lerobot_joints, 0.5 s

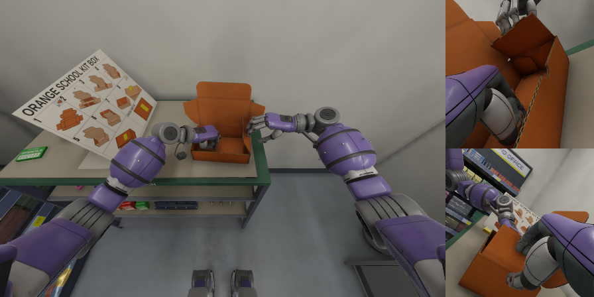R joints 46 32 -19 77 111 -77 -78, 491 -118 982, 7 63 -77, 9 77 64, 40, tips 15 19 124, 21 73 125, 4 74 125, -12 75 121. L joints 43 25 -33 92 65 -53 -36, 509 28 903, 16 -28 -95, -47 82 -32, 0, tips 21 -44 80, 19 -39 121, 6 -44 75, -10 -40 66. Torso joints 498. Base. Head 0 52. Camera 121 0 1384, 62 0 -79, 0 -100 0
{"right_j1.pos": 46.4, "right_j2.pos": 31.7, "right_j3.pos": -19.2, "right_j4.pos": 76.6, "right_j5.pos": 111.0, "right_j6.pos": -77.0, "right_j7.pos": -78.3, "right_grip.pos": 41, "right_thumb_x.pos": 15.4, "right_thumb_y.pos": 19.0, "right_thumb_z.pos": 124.2, "right_index_x.pos": 20.8, "right_index_y.pos": 73.4, "right_index_z.pos": 124.8, "right_middle_x.pos": 4.1, "right_middle_y.pos": 74.3, "right_middle_z.pos": 124.8, "right_ring_x.pos": -12.3, "right_ring_y.pos": 74.5, "right_ring_z.pos": 121.1, "left_j1.pos": 43.3, "left_j2.pos": 25.2, "left_j3.pos": -33.4, "left_j4.pos": 91.9, "left_j5.pos": 64.8, "left_j6.pos": -52.9, "left_j7.pos": -36.1, "left_grip.pos": 0, "left_thumb_x.pos": 21.0, "left_thumb_y.pos": -43.8, "left_thumb_z.pos": 80.3, "left_index_x.pos": 18.8, "left_index_y.pos": -38.9, "left_index_z.pos": 120.8, "left_middle_x.pos": 5.7, "left_middle_y.pos": -43.7, "left_middle_z.pos": 74.6, "left_ring_x.pos": -10.1, "left_ring_y.pos": -39.9, "left_ring_z.pos": 65.9, "t1.pos": 497.6, "forward.pos": 0.0, "left.pos": 0.0, "turn_left.pos": 0.0, "pan.pos": 0.0, "tilt.pos": 52.0}

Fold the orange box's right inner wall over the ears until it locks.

{"right_j1.pos": 52.0, "right_j2.pos": 29.7, "right_j3.pos": -27.0, "right_j4.pos": 76.3, "right_j5.pos": 100.0, "right_j6.pos": -74.0, "right_j7.pos": -72.1, "right_grip.pos": 42, "right_thumb_x.pos": 15.2, "right_thumb_y.pos": 18.4, "right_thumb_z.pos": 124.2, "right_index_x.pos": 20.9, "right_index_y.pos": 75.4, "right_index_z.pos": 125.7, "right_middle_x.pos": 4.1, "right_middle_y.pos": 74.5, "right_middle_z.pos": 124.9, "right_ring_x.pos": -12.3, "right_ring_y.pos": 74.5, "right_ring_z.pos": 121.1, "left_j1.pos": 43.1, "left_j2.pos": 25.1, "left_j3.pos": -33.5, "left_j4.pos": 90.9, "left_j5.pos": 64.8, "left_j6.pos": -52.6, "left_j7.pos": -37.0, "left_grip.pos": 0, "left_thumb_x.pos": 21.5, "left_thumb_y.pos": -44.1, "left_thumb_z.pos": 80.7, "left_index_x.pos": 16.8, "left_index_y.pos": -42.3, "left_index_z.pos": 121.7, "left_middle_x.pos": 5.7, "left_middle_y.pos": -43.7, "left_middle_z.pos": 74.5, "left_ring_x.pos": -10.1, "left_ring_y.pos": -40.0, "left_ring_z.pos": 65.9, "t1.pos": 497.0, "forward.pos": 0.0, "left.pos": -0.1, "turn_left.pos": 0.0, "pan.pos": 0.2, "tilt.pos": 51.8}
